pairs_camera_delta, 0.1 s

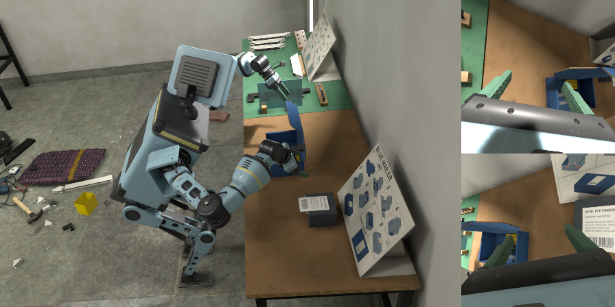R 284 43 1707, 64 27 72, 27 80 -54, 100. L 277 -289 2110, 64 76 13, -25 37 -90, 100. Base. Camera 1326, -12 -77 -63

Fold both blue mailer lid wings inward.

R: position x=+0 y=+0 z=+0 | L: position x=+3 y=-2 z=+6 rotation rx=-0.6 ry=+0.7 rz=-0.3 | base forward=+0 left=+0 turn_left=+0.0
